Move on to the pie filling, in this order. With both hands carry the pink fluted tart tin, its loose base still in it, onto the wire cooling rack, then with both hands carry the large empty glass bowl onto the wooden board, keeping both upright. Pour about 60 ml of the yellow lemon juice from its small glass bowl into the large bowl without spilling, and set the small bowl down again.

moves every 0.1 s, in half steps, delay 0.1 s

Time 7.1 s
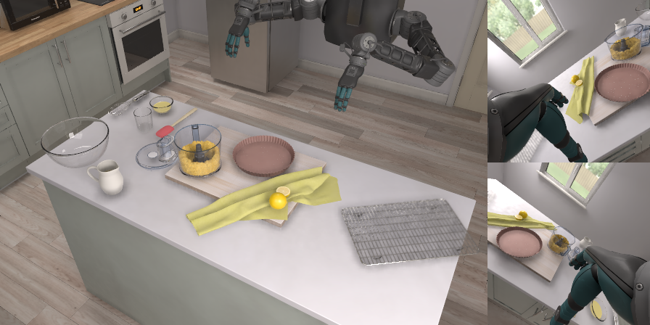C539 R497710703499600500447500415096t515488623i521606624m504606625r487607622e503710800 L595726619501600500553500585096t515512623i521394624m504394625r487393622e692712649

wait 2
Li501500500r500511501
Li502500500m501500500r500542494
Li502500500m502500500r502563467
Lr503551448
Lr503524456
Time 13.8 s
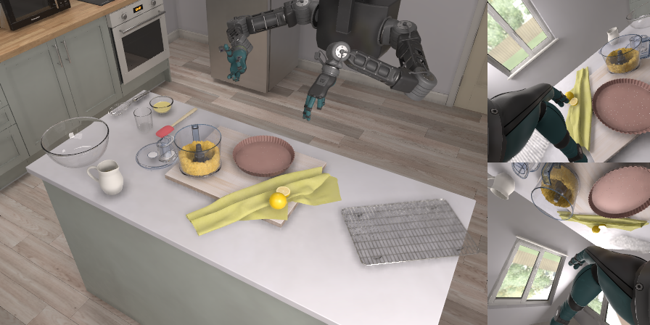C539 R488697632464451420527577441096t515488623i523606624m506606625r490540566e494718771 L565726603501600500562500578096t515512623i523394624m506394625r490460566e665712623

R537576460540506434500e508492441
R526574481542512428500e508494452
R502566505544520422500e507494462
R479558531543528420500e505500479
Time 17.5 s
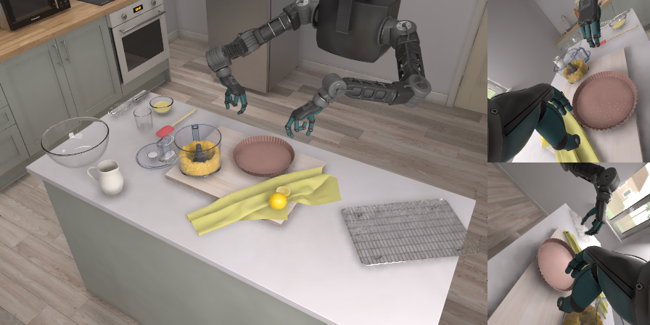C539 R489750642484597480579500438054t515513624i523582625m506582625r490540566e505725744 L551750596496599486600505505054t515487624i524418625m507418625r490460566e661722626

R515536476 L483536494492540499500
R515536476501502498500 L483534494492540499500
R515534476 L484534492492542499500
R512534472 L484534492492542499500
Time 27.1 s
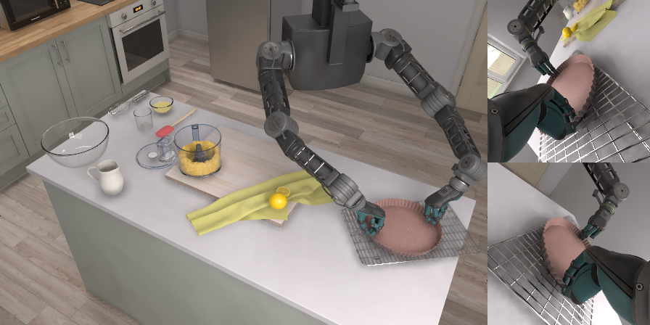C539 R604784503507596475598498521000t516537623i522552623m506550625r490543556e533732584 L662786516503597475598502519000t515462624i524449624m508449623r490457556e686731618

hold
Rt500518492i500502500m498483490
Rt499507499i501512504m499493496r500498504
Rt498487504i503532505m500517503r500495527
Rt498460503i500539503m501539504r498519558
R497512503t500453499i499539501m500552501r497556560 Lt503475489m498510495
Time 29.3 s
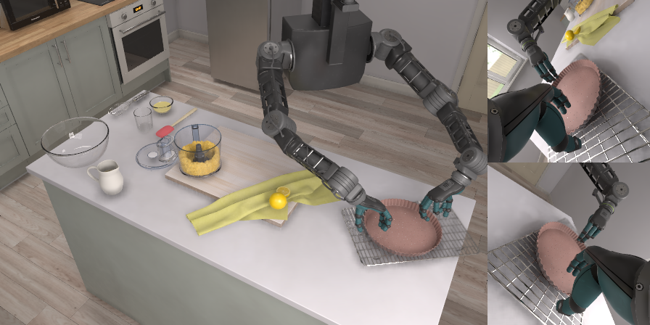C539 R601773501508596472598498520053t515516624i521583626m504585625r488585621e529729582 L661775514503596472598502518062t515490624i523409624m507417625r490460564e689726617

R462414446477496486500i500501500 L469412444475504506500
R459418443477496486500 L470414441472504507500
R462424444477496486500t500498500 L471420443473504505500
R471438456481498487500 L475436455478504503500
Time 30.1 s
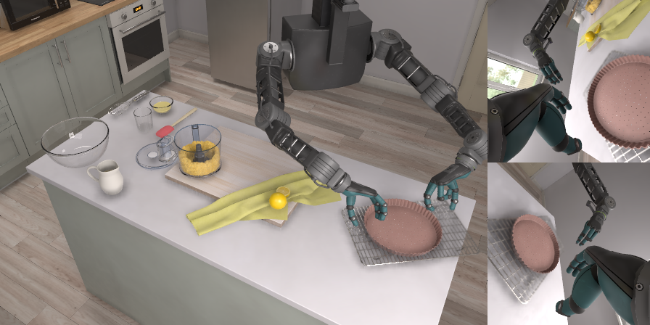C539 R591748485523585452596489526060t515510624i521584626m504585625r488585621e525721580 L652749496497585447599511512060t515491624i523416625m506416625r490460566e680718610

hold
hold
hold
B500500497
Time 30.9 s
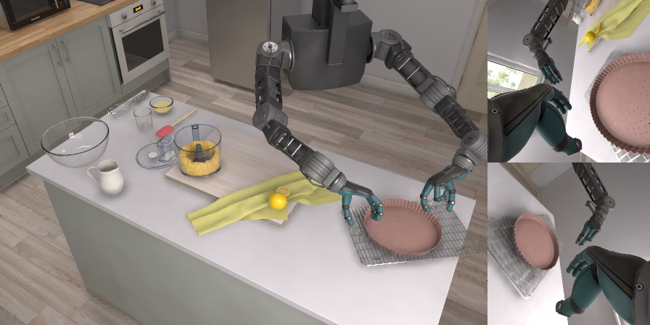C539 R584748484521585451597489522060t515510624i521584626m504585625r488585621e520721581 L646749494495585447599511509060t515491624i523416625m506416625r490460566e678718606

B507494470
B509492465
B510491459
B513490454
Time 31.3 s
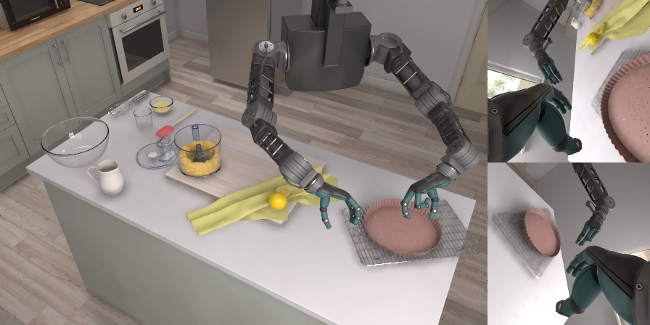C539 R560748480516585449599489512060t515510624i521584626m504585625r488585621e509722583 L622749484490585448599511498060t515491624i523416625m506416625r490460566e668718594

B515489449
B518488445
L498500499 B521487440
R498500499 B524487435
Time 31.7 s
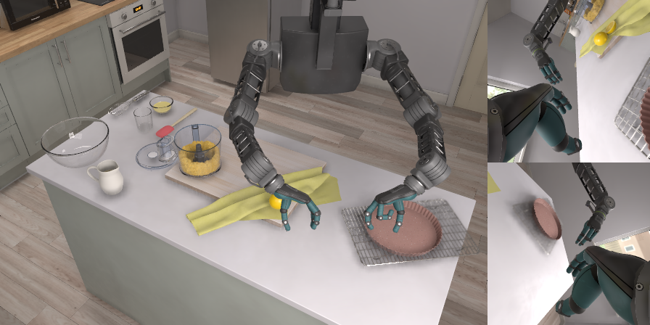C539 R530748479509585447599489498060t515510624i521584626m504585625r488585621e492722588 L592749473483585450598511485060t515491624i523416625m506416625r490460566e651718575

B527486431
B530486428
B534486424
B538487421
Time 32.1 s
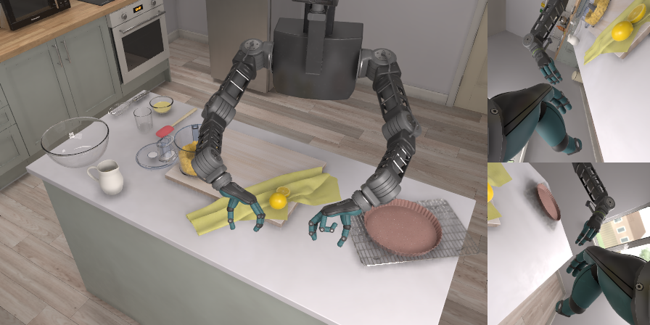C539 R480748481497585447596489476060t515510624i521584626m504585625r488585621e471721596 L540749462472585455592511463060t515491624i523416625m506416625r490460566e624718551

B541488418
B544490415
B547493413
B550495411
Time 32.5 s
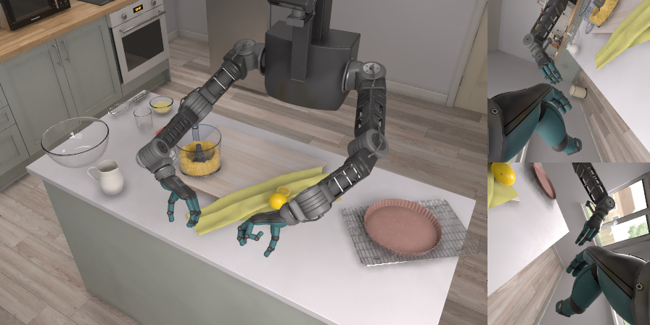C539 R438748490486585449589489457060t515510624i521584626m504585625r488585621e450722605 L492749459463585462583511445060t515491624i523416625m506416625r490460566e588718526

B553498409
B554501407
B555505406
B556508406
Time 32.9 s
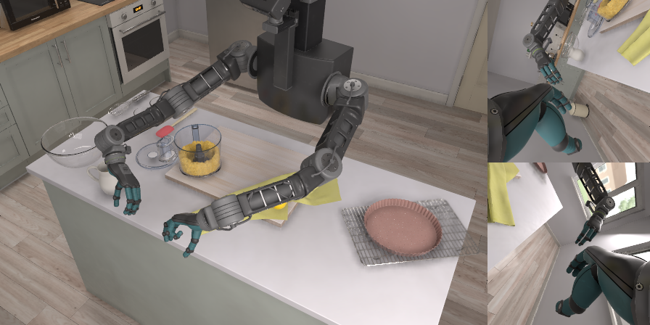C539 R387748511472585455573489433060t515510624i521584626m504585625r488585621e433721616 L430749466454585474563511423060t515491624i523416625m506416625r490460566e546718505

B556512406
B554516406
B552519406
B551522407
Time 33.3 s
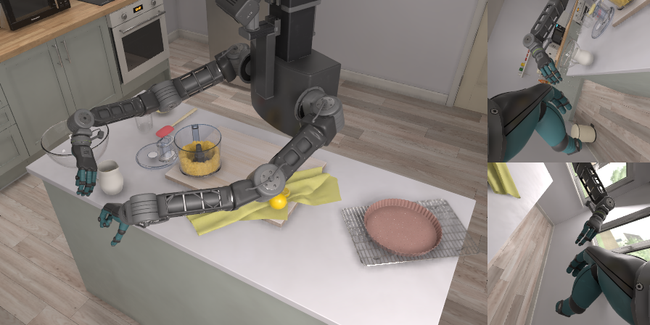C539 R355748533462585462556489418060t515510624i521584626m504585625r488585621e423721628 L387749480449585485544511411060t515491624i523416625m506416625r490460566e504718490

B548525408
B545527409
B541528411
B537530413
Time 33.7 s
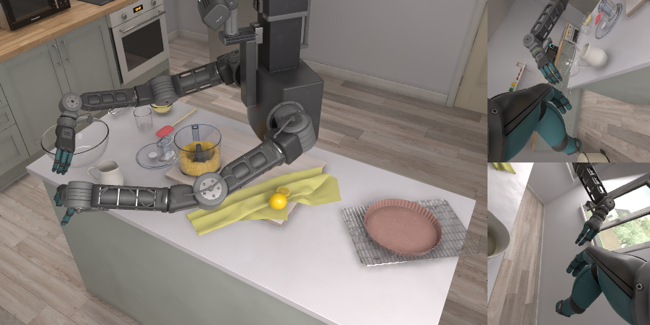C539 R330748568453585475531489406060t515510624i521584626m504585625r488585621e421722638 L345749507447585500517511402060t515491624i523416625m506416625r490460566e465718484

B533530416
B530530419
B526529422
B522529424
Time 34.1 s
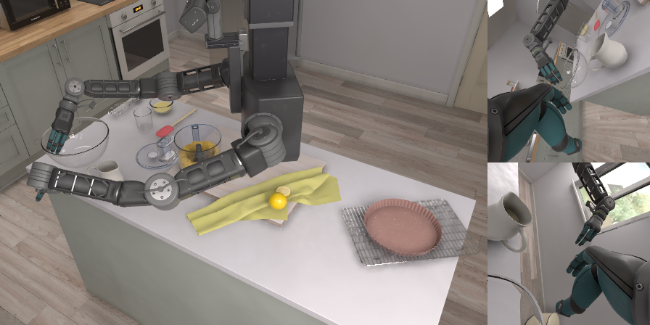C539 R323748594449585484511489401060t515510624i521584626m504585625r488585621e426721646 L325749532448585511498511401060t515491624i523416625m506416625r490460566e434718486

B519527428
B516525432
B513523437
B510521441
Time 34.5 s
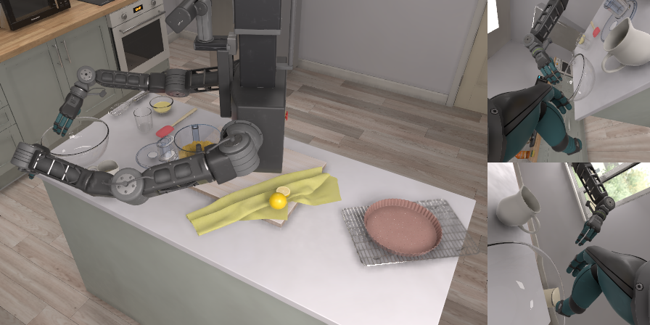C539 R324748623447585496490489401060t515510624i521584626m504585625r488585621e436721651 L314749562452585521477511403060t515491624i523416625m506416625r490460566e412718494

B508519445
B507517450
B506515455
B504513461
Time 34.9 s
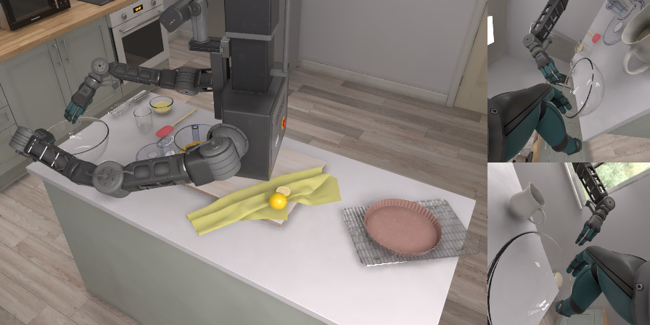C539 R331748642447585503477489403060t515510624i521584626m504585625r488585621e445721655 L312749582455585528464511407060t515491624i523416625m506416625r490460566e400718502

B502511466
B502509471
B502507476
B501505482
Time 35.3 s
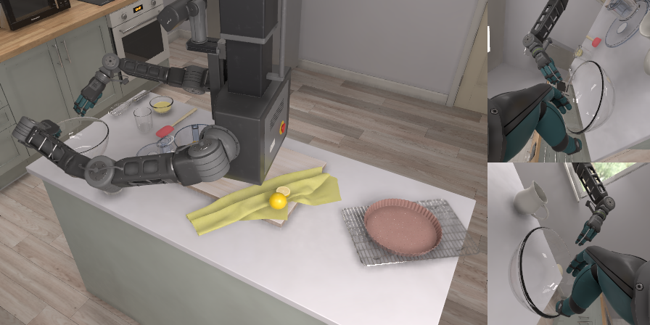C539 R336748652447585507469489405060t515510624i521584626m504585625r488585621e452721656 L313749594457585531457511411060t515491624i523416625m506416625r490460566e393718508

B501504488
B501502494
hold
hold
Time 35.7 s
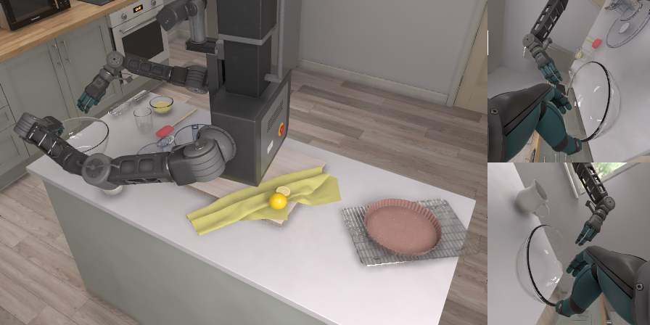C539 R337748654447585508468489406060t515510624i521584626m504585625r488585621e454721656 L313749597458585532455511411060t515491624i523416625m506416625r490460566e392718509

hold
hold
hold
R500510500t500505500i500496500m500495500r500495500 L500510500t500495500i500505500m500505500
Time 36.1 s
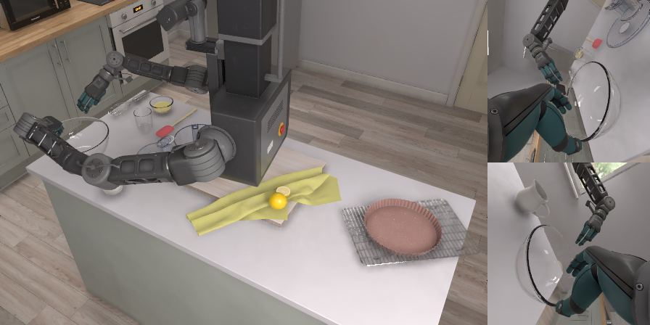C539 R338748654447585508468489406060t515510624i521584626m504584625r488584621e453721656 L314749596458585532455511411060t515491624i523416625m506416625r490460566e392718509

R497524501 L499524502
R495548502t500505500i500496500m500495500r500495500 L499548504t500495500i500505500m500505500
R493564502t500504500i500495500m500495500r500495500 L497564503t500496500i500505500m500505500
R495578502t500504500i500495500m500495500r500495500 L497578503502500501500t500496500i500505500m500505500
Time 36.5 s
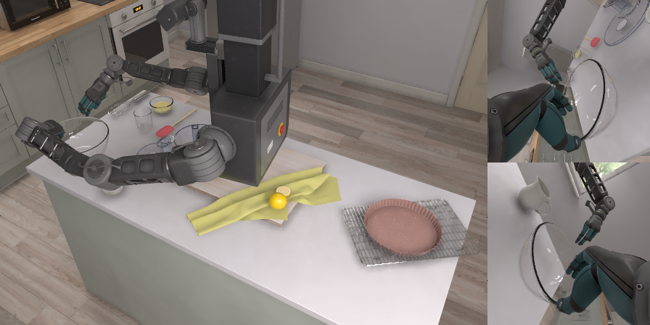C539 R337756654447585508468489406049t515515624i521579626m504578625r488578622e453723654 L313757597458585532455511411049t515485624i523422625m506422625r490460566e393721511

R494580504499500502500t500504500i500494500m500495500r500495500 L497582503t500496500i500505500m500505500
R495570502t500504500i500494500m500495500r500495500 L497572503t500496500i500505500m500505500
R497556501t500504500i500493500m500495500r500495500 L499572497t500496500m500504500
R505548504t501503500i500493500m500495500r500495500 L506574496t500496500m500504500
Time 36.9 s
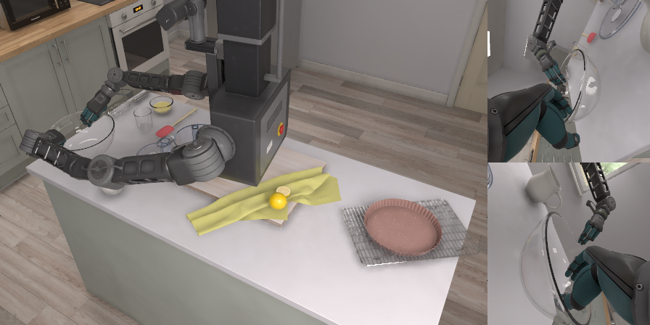C539 R334768654446584507469488406034t514523624i521571626m504572625r488572622e450725650 L311766599457583536455514412040t515481624i521423625m506428625r490460566e395723515

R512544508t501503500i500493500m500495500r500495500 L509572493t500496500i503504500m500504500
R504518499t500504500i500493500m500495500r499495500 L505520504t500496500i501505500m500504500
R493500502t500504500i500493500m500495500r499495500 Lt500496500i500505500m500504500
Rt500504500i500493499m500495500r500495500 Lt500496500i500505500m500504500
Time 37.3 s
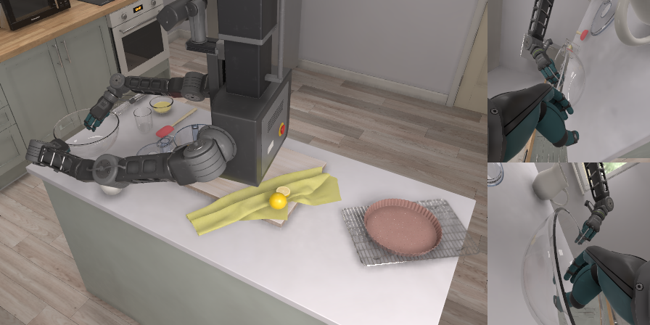C539 R335774655447584508468488406021t515527624i521561626m504565625r487565622e450725648 L312775598457584533455512411028t515475624i523432625m506434625r490460566e396725518

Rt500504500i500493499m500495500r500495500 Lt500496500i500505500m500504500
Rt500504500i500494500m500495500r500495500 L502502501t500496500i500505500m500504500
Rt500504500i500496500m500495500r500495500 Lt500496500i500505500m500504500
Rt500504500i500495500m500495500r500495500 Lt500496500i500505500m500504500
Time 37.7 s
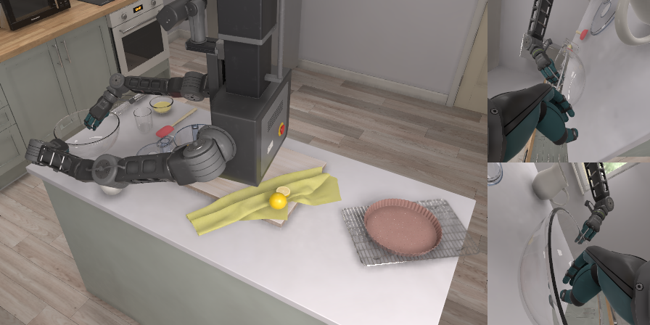C539 R335774655447584508468488406011t515531624i521555626m504559626r487559622e450725648 L313775598457584533455512411019t516471624i523437625m506438625r490460566e396725518

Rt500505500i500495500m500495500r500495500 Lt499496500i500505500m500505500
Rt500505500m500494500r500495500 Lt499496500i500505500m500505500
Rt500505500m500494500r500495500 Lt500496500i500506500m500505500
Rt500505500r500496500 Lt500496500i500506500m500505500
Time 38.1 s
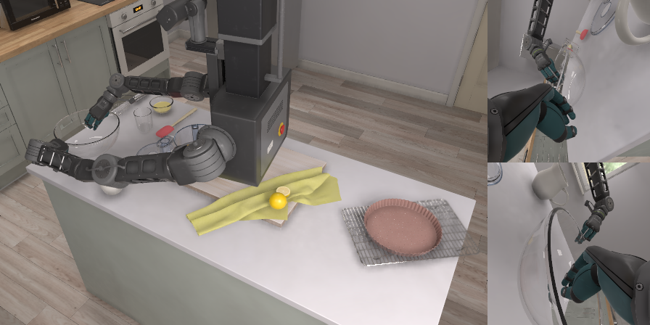C539 R336774655447584508468488406000t515537624i521550626m504552626r487553622e450725648 L313775598457584533455512411007t515466624i524444626m506445625r490460566e396725518

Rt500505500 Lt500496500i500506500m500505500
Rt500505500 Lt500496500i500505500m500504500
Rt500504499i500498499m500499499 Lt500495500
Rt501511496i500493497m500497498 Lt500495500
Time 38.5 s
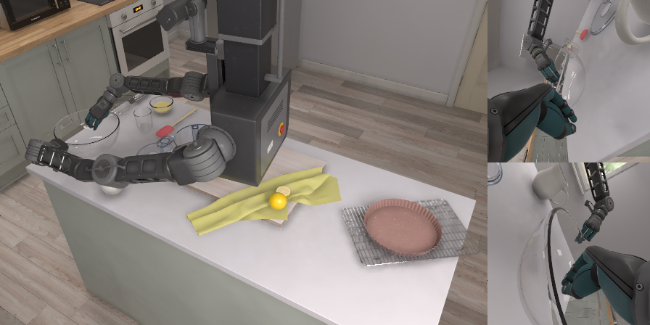C539 R336774655447584508468488406000t515540625i521551626m504550625r487551622e450725648 L313775598457584533455512411000t515461624i524449626m506449625r490460566e396725518

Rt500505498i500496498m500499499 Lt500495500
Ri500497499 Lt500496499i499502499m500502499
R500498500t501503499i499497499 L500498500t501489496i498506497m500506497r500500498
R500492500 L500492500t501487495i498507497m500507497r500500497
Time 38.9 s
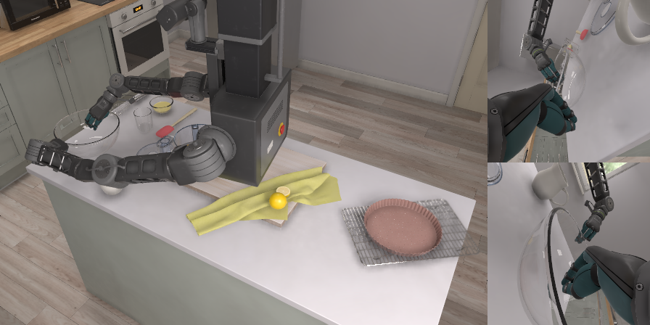C539 R336774655447584508468488406000t515541624i521551626m504550625r487551622e450725648 L313775598457584533455512411000t515458624i523450625m506450625r490460566e396725518

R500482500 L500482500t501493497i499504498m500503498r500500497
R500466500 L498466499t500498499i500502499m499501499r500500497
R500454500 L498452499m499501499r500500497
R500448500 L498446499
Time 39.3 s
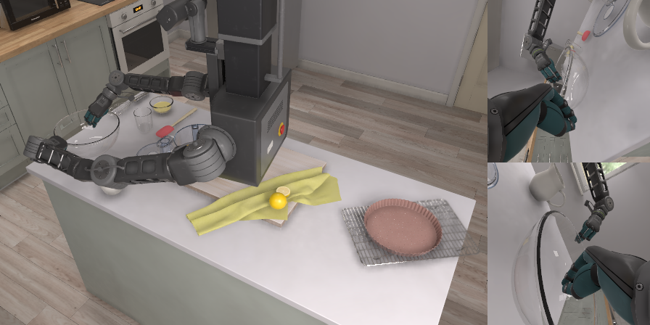C539 R336768655447584508468488406000t515541624i521551626m504550625r487551622e451725650 L313769598457584533455512411000t515459624i524450625m506450625r490459562e395724515

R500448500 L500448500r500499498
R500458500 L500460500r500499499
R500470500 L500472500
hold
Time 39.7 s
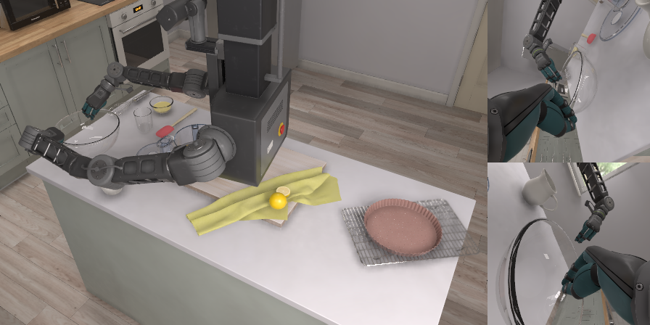C539 R336759655447584508468488406000t515541624i521551626m504550625r487551622e452723652 L312761598457584532455512411000t515459624i524450625m506450625r490459560e394722513

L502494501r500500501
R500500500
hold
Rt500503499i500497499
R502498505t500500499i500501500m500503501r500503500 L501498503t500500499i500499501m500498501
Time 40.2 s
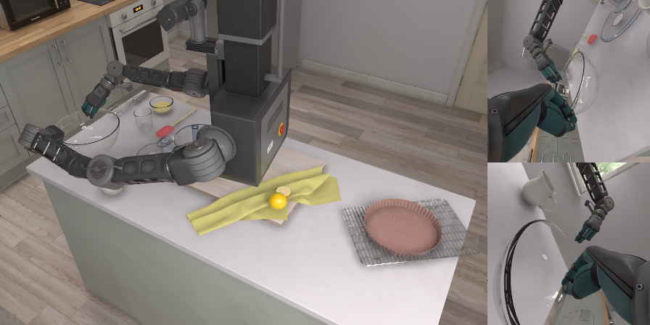C539 R336759655447584508468488406000t515541624i521551626m504550625r487551622e451723652 L313760598457584533455512411000t515459624i524450625m506450625r490459561e394722513

R507494511t500487501i501514502m500512502r500512501 L505492510t500513501i501486502m501487501r500501502e498494499
R513486524500498500500t500474501i501525501m500529502r500523501 L513482524t500528501i501472501m501475502r500501505e498492499
R520478535t500471500i500527499m500531500r500525500 L518474534t500530501i501473500m500474500r500501505
R523470544i499516498 L523470542i499484499m500482500
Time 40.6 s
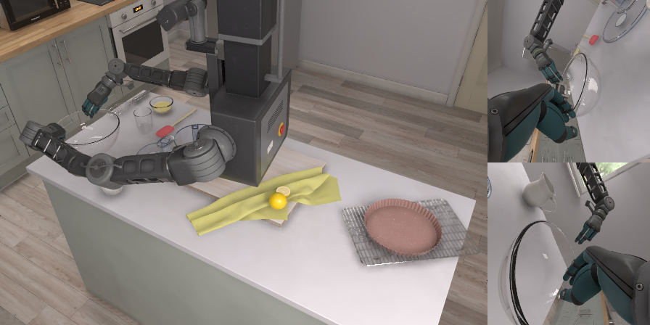C539 R339755660447584507469488406047t515515625i522576626m504579626r487575622e453723655 L315756602457584533455512411047t515485625i525423627m506425626r490460565e393721513

R526470545t500490499i499511498r500511499 L525468545t500509499i499490499m500488499
R526470545i500506500r500507499 L524466547i499494499
R525470545i500504500e517484529 L523466544
R522472540498500499500 L520470539
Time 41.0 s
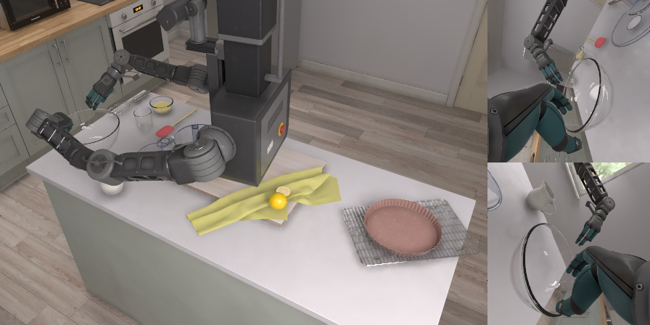C539 R344749669447584507469488406060t515509624i521584625m504585626r487584621e457721661 L320750611457584532455511411059t515490624i524416626m507416626r490460566e394719517

R517478531 L517478529
R511488517 L510488519
hold
hold
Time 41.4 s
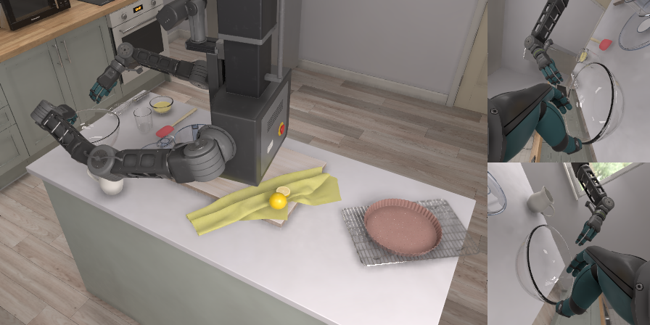C539 R346747672447584506469488406060t515509624i521584625m504585626r487584621e458720663 L322748615457584532455512411060t515490624i524416625m507416625r490460566e394717519

hold
R498512499t500506500i500495500m500495499r500495500 L498510499t500493500i500505500m500505500
R497524501 L496524501
R494548500t500506500i500495500m500495500r500495500 L496548501i500505500m500505500
R492564499t500504500i500495500m500495500r500495500 L495566502t500496500i500505500m500505500
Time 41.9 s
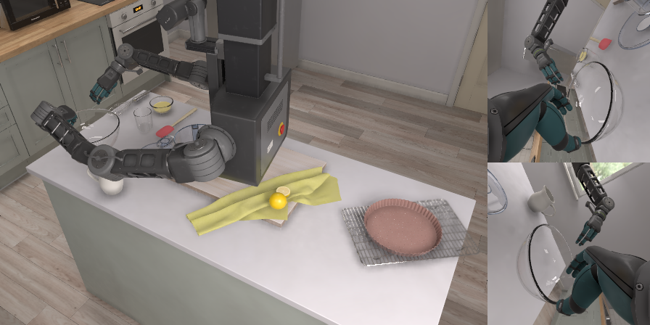C539 R345750672447585506469488406051t515514624i521580625m504580625r487580621e457720662 L321750615457584533455512411050t515485624i524420625m507420626r490460566e395719520

R488578498502500501500t500504500i500495500r500495500 L493582502501500498500t500496500i500505500m500505500
R490580499t500504500i500495500m500495500r500495500 L493584502i500505500m500505500
R492570499t500504500i500495500m500495500r500495500 L495574502t500497500i500505500m500506500
R496558499t500504500i500495500r500495500 L497560501t500496500i500506500m500506500
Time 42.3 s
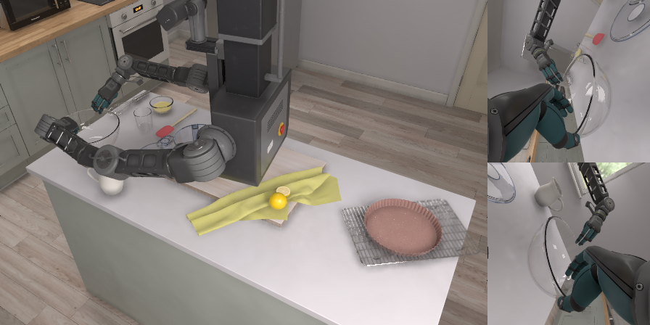C539 R343765672447584507469488406041t515518624i521574625m504575625r487574621e453721656 L320766615458585533455512411040t515481624i524426626m507426626r490460566e398722526

R497542501i500495500m500495500r500495500 L497542501i500505500m500506500
R497530501t500504500i500495500m500495500r500496500 L498530499t500496500i500506500m500506500
R498514499t500504500i500495500r500496500 L500516500t500496500i500506500m500506500
R500506500t500504500i500495500m500495500r500496500 Lt500496500i500506500m500506500
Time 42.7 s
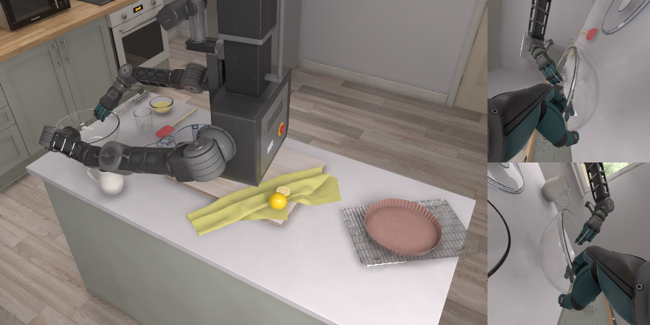C539 R343773672447584507469488406029t515523624i521567625m504568625r487568621e449717652 L320774615458585533455512411027t515476624i524434626m507435626r490460566e399722530

Rt500504500i500495500m500495500r500496500e503502503 Lt500496500i500506500m500506500
Rt500504500i500495500r500496500 L499498502t500496500i500506500m500506500
Rt500504500i500495500m500495500r500496500 Lt500495500i500506500m500506500
Rt500504500i500495500m500495500r500496500 Lt500495500i500506500m500506500
